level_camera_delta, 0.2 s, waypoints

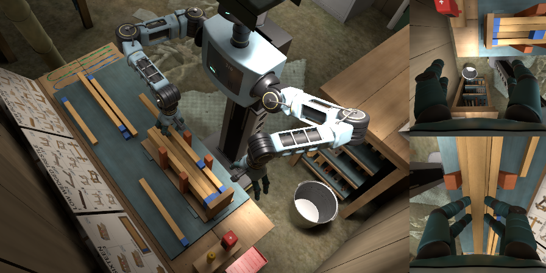R -79 1164 699, 0 100 2, -78 1 -63, 19, tips 18 -18 130, 19 17 131, -19 17 131, -19 -17 131. L 199 1042 437, 0 100 0, -60 0 80, 112, tips 19 66 131, 19 -66 131, -19 -66 131, -19 66 131. Base. Camera 1414, 4 87 50, 100 -5 0

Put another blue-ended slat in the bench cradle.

R553507439498500500486t500509497i500485494m500483494r500516493 L500500500500500500500i500500500m500500500r500500500 B500500500
